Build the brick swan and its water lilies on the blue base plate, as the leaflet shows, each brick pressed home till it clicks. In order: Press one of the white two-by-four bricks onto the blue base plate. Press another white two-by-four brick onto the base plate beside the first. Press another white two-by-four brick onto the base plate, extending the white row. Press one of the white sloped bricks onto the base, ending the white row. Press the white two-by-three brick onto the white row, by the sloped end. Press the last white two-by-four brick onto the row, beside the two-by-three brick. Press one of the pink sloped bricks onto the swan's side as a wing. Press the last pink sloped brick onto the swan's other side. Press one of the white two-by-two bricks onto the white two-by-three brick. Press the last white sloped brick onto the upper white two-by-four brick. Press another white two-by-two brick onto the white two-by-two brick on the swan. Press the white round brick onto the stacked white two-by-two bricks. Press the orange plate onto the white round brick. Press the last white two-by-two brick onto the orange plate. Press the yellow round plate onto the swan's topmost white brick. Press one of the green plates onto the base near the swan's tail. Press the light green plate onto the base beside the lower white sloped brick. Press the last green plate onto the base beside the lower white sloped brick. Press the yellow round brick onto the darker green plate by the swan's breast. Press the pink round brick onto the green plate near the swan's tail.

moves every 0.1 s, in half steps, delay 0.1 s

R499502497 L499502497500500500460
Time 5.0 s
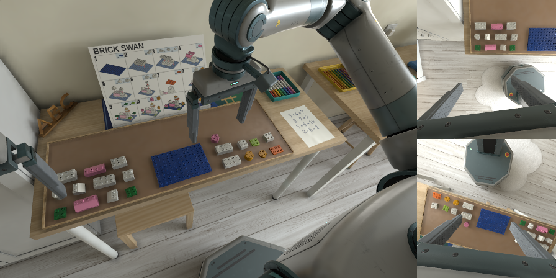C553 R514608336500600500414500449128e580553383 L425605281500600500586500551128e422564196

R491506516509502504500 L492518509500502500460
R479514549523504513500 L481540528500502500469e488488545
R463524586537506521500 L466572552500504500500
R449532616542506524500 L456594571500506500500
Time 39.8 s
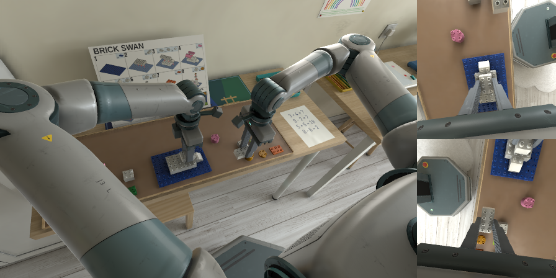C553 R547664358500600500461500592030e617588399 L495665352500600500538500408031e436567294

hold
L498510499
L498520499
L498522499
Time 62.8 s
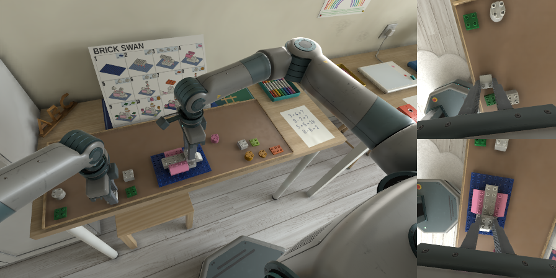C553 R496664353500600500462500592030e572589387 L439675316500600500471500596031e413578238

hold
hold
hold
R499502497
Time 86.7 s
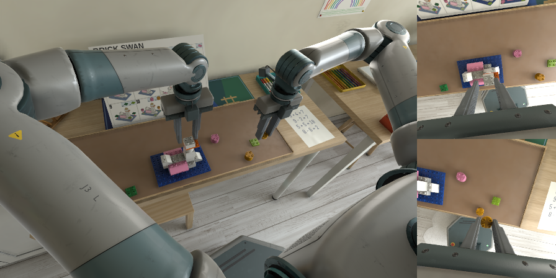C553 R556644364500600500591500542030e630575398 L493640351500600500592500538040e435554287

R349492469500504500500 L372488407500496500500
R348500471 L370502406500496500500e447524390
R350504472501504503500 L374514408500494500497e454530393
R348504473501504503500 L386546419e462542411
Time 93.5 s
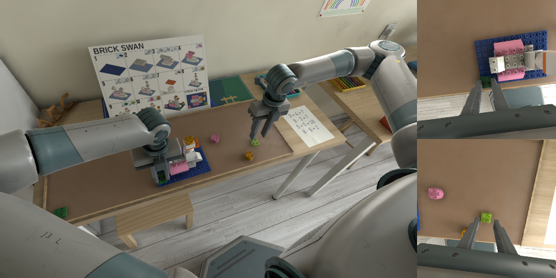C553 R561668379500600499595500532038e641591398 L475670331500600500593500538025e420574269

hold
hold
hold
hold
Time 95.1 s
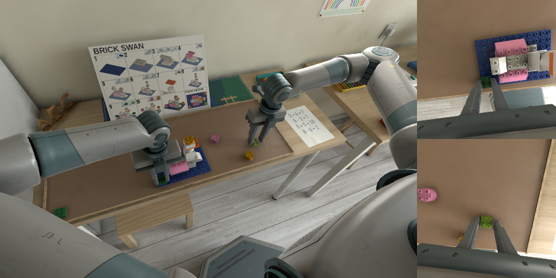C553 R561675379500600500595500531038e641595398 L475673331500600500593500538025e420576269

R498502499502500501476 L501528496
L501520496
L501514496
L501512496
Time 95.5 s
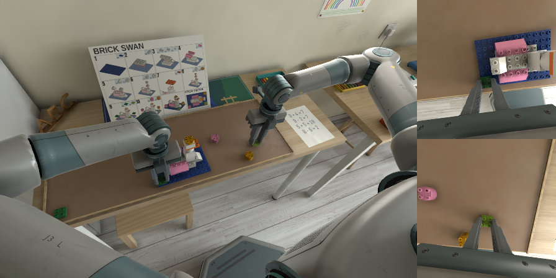C553 R561675378500600500595500531024e641596398 L475673331500600501593500538025e420576270

hold
hold
hold
hold
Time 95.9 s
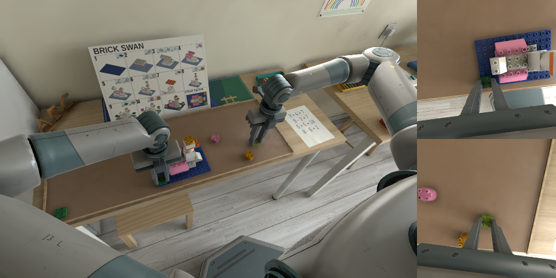C553 R561675379500600500595500531024e641596398 L475673331500600500593500538025e420576269

hold
L501502496
L501494496
hold
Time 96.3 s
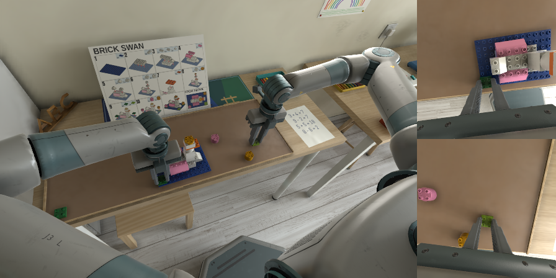C553 R561675379500600500595500531024e641596398 L475673331500600500593500538025e420576269

L499500497
L499508497
L499514497
L499520497
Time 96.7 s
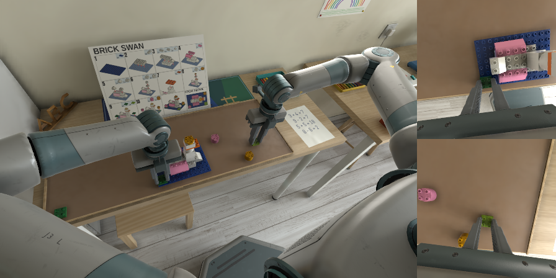C553 R561675379500600500595500531024e641596398 L475673331500600500593500538025e420576269

L499526497
L501526496e511510530
Le511504527
L499514494
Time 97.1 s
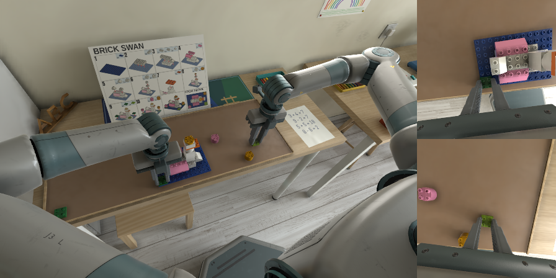C553 R561675378499600500595500531024e641596398 L475674331500600500593500538025e420577270

L499506494
L499504494
hold
hold
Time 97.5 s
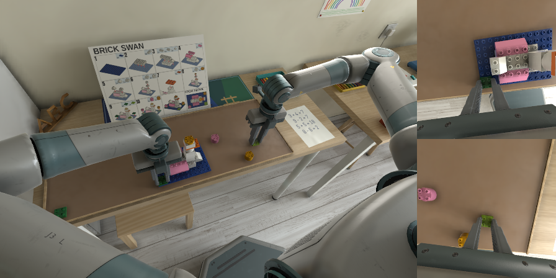C553 R561675379500600500595500531024e641596398 L475674331500600500593500538025e420576270

hold
R490472490 L501504496500500500510
R475446480 L499502497
R443432459500498500500e443462509 L499502497e509500523
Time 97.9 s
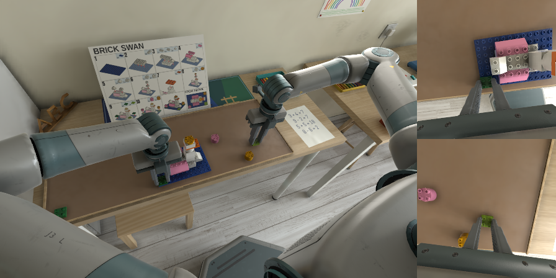C553 R560675379500600500595500531024e641595398 L475674331500600500593500538035e420576270

R415444439499496497500e406468510 L498496496e508496520
R391466425499494497500e373482508 L488472492e504484505
R381486418e366498500 L471450485e499470484
R380498417500494500500e365506492 L433446471e486472447
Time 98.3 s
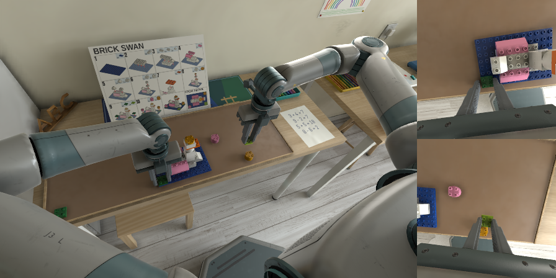C553 R548664370500600500595500533024e624589400 L475673331500600500593500538035e420576269

R380502417e370508484 L395462455500502500500e480484420
R380506417501494503500 L368484445
R383512419 L358496441500502500500
R401528432499496502500 L357500440500502500500
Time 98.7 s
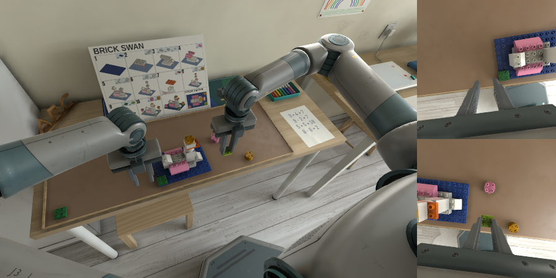C553 R527664356501600500594499535024e597589397 L459665325500600501593500537035e416573252

R428542450499496502500 L357502440499504502504e489518417
R459538472 L357502443e494514428
L357502443e499508438
L356504442499502502500
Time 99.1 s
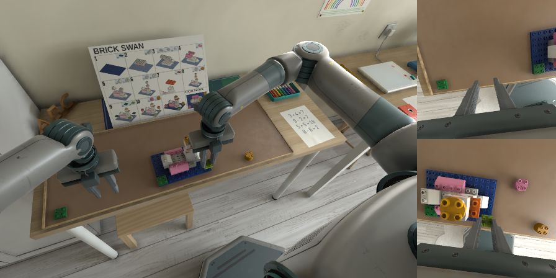C553 R512669346501600500593499538024e581594391 L434665314501600500593499536039e413577231

L358508441
L378520448
L405530459501502503500
L442526475
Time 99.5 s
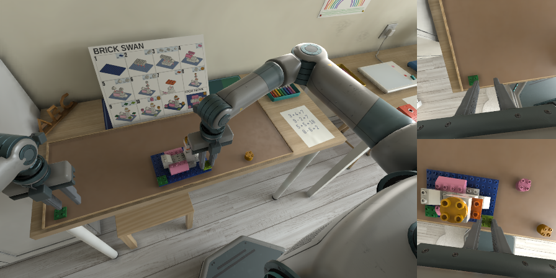C553 R512670346500600500593500538024e581594391 L410666304501600500594499535039e413581219

hold
hold
hold
L499502497500500500500
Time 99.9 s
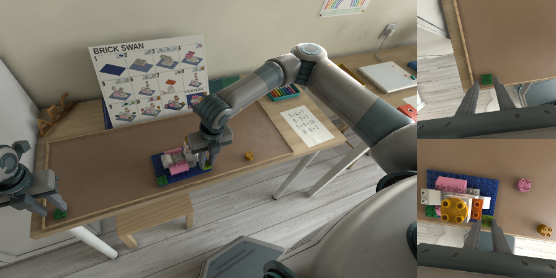C553 R512670346500600500593500538024e581594391 L403669302500600500594500534039e413583216

L499502497
hold
R499502497 L501504498
R501512498 L501520498
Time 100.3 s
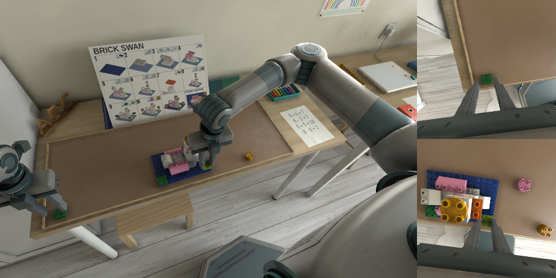C553 R512670346500600500593500538024e581594391 L403669302500600500594500534039e413583217

R501520498 L499538497e496498534
R501522498 L498542499
R501518498 L498534499
R501520498
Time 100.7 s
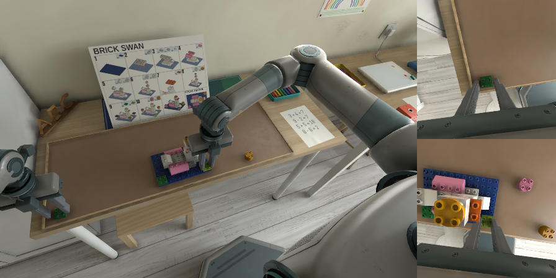C553 R512673346500600500593500538024e581596391 L403674302500600500594500534039e413583218

R501528498
R501528498 L499504497
L499504497500500500475
R499512497
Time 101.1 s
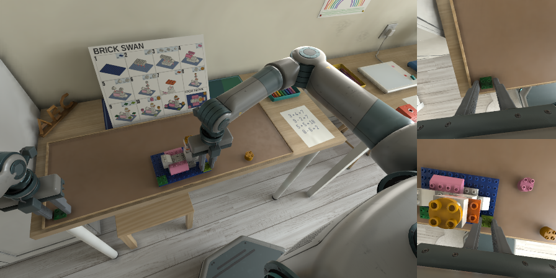C553 R512674346500600500593500538025e581597391 L403675302500600500594500534038e413584219

R499504497
R499502497
hold
hold
R499502497501500498510 L502472501
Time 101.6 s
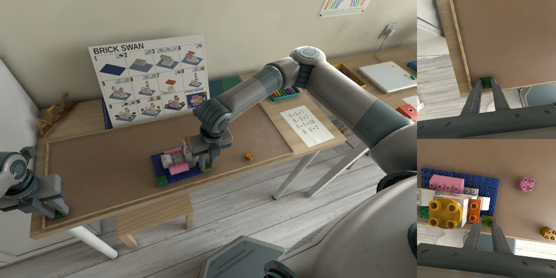C553 R512674346500600500593500538024e581597391 L403676302500600500594500534025e413584218

R499500497 L509440508
L527412531
R501496498500500500500 L547410555
R507478500 L571432580e500452599
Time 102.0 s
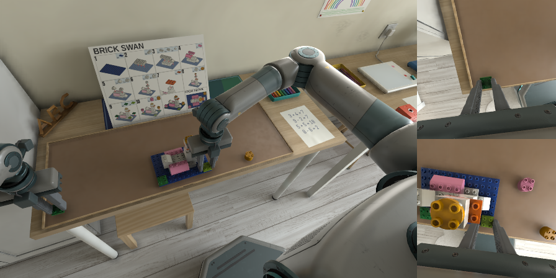C553 R512674346500600500593500538034e581597391 L404667304500600500594500534025e413581218

R518458505 L585462595500498500500e503454623
R552458516 L596486600e507462634
R586476527500498500500 L598496601e512472637
R613492537 L603500600501498498500e518478639
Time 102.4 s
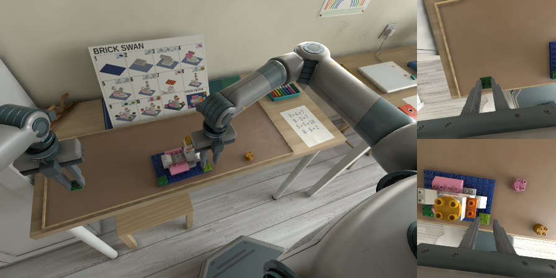C553 R515668348500600500593500538034e584593393 L418658320499600500594501534025e413574234

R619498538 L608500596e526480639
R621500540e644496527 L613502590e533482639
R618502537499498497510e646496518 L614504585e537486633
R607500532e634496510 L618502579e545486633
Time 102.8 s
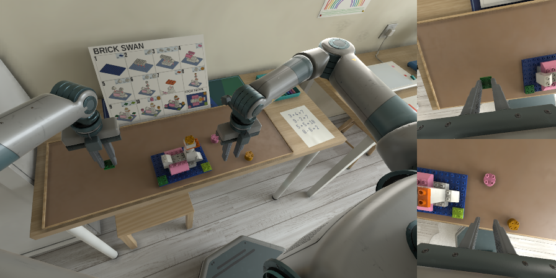C553 R535667355499600500592501539034e606592398 L437658338499600499594501535025e416571254

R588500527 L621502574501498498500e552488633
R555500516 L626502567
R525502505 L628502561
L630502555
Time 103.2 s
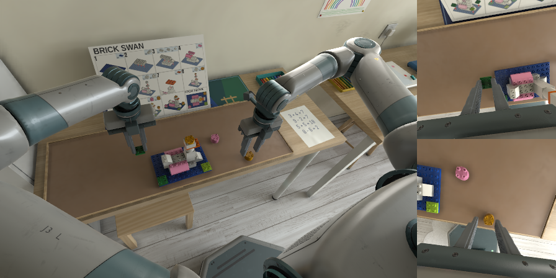C553 R552667361500600500592500539044e624591400 L458658352500600499593501536025e423568274

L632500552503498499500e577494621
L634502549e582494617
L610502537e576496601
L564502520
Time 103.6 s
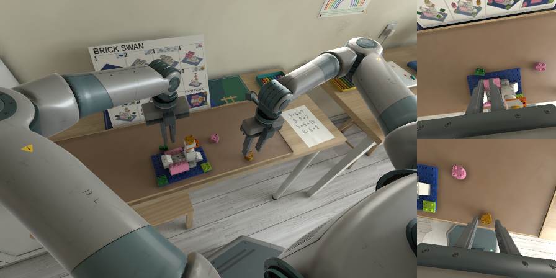C553 R553667361500600500592500540044e625591400 L481658362499600500593501537014e434566291

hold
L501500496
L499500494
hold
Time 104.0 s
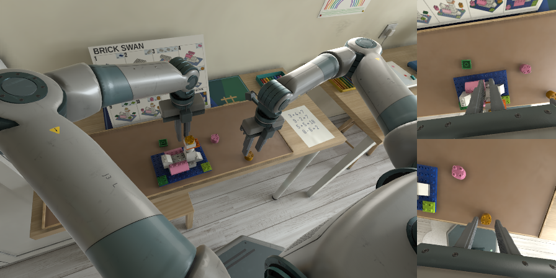C553 R553667361500600500592500540044e624590400 L490658365500600500593500537014e438565297

hold
R501502498 L479504505484474491531
L457506514469446481500
L443508519459426472500
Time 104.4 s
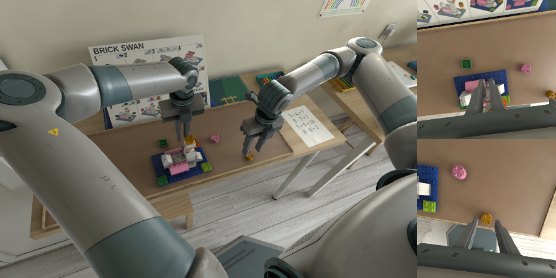C553 R553667361500600500592500540044e624591400 L489658365501600499592500540025e438566297

L443510519459422467500
R498500496 L448510515463422462500e510572528
L450512512468422458500e501576516
L454516507475422456500e490580500
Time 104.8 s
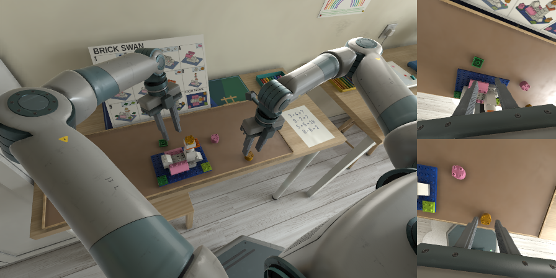C553 R553667361500600500592500539044e624591400 L479659369525595479564500577045e437576299

L457520502481422453500e476584479
L460524499488422450500e465584459
L459526496492422448500e458590437
L461530493497422447500e453608417
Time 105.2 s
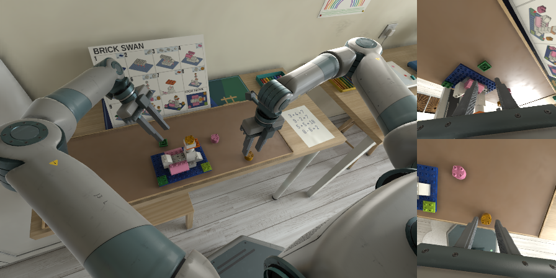C553 R553667361500600500592500540044e624590400 L472662370559580488521499598045e430589292

L462528491502426451500e456620394
L473520493505448465500e476594430
Le497554473
L498502499502492494500
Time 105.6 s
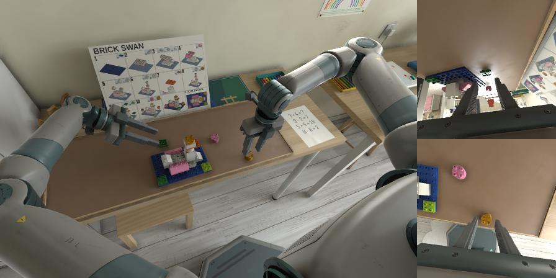C553 R553667361500600500592500540044e625590400 L465667369578559518477500597045e421606272

hold
hold
L522524503502500501500
L540544508
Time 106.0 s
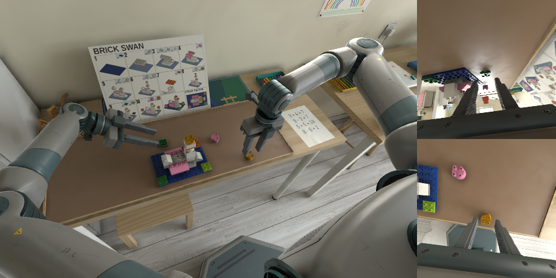C553 R553667361500600500592500540044e625591400 L465667370579557521474501597045e421609270

L548548508
L536534508
L520518502
L510508500
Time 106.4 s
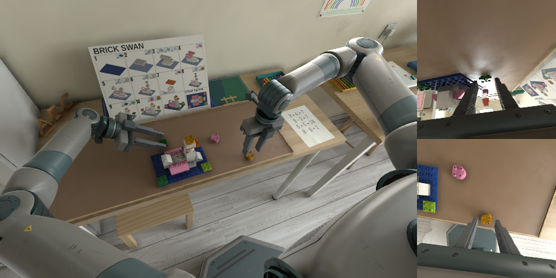C553 R553667361500600500592500540044e625591400 L472673371579557521474500597045e422612272

hold
hold
L499500497500500500475
hold
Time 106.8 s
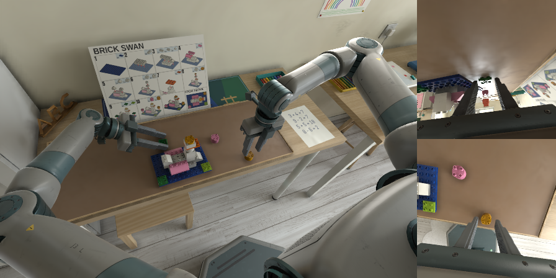C553 R553667361500600500592500540044e625591400 L473674372579557522474500597045e422613272

L499502497
hold
hold
hold
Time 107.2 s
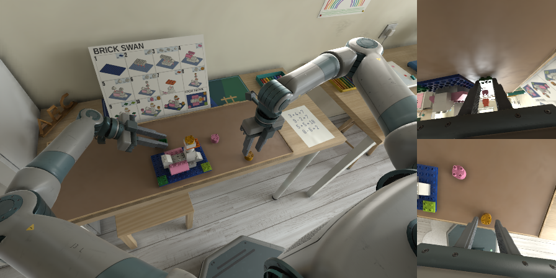C553 R553667361500600500592500540044e625591400 L473674372579557521474500597031e422613272

hold
hold
L501502496
hold
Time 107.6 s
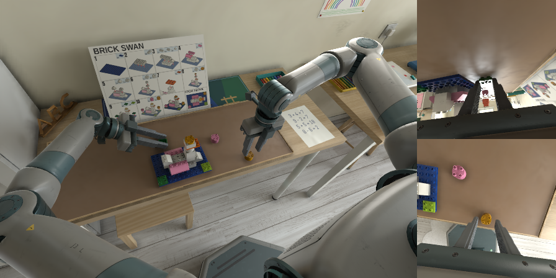C553 R553667361500600500592500540044e625591400 L473674372579557521474500597031e422613272

hold
hold
L501478496
L499454494500502500500e504470522
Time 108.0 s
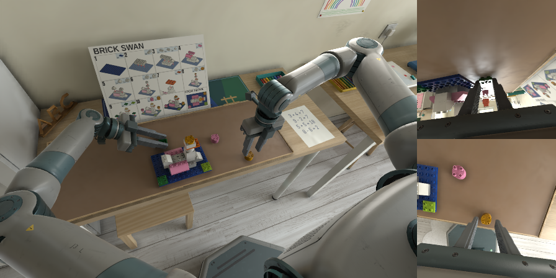C553 R553667361500600500592500540044e625591400 L473674372579557521474500597031e422613272

L495436494499508509500
L487438486496516519500
L479454478495530535500
L470468470494540551500
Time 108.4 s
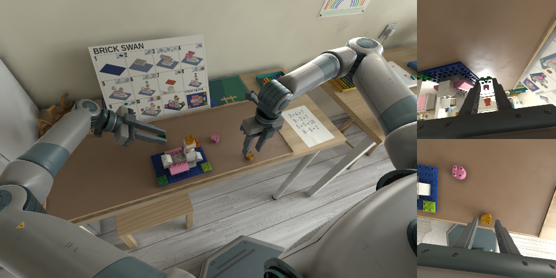C553 R553667361500600500592500540044e625590400 L472665371577561518478499597031e421606273

L462486464496550563500
L453498463499556572500e537408574
L448508462507558575500
L445510467512560574500
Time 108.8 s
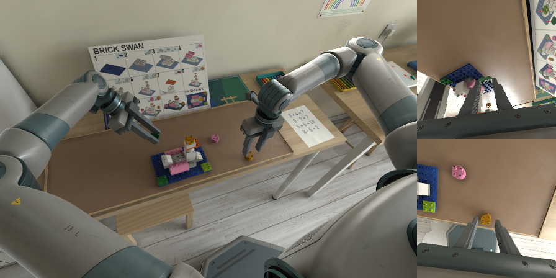C553 R553667361500600500592500539044e625591400 L466662366554584498505499600031e423591279

L446512470521558572500
L447510475524558570500
L449508479531558568500
L449506482538558565500e499460484
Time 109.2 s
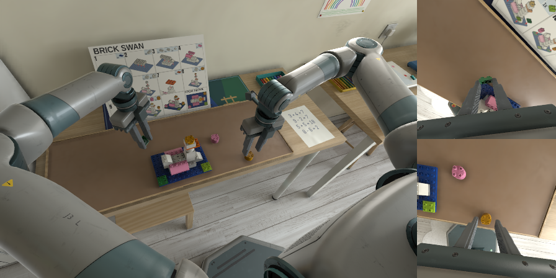C553 R553667361500600500592500540044e625590400 L457664361511599496540499591031e424578280

L451506486544558559500e488474465
L455504488549558556500
L460504492552556548500
L466504493554554542500
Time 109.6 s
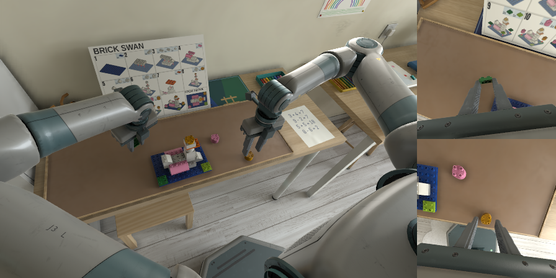C553 R553667361500600500592500540044e625591400 L448664358477594524570500571031e421573270

L471508492555552536500
L476512493558552532500e466602391
Re519504501 L478518492555548526500e475610388
L481526492551542521500e488604402
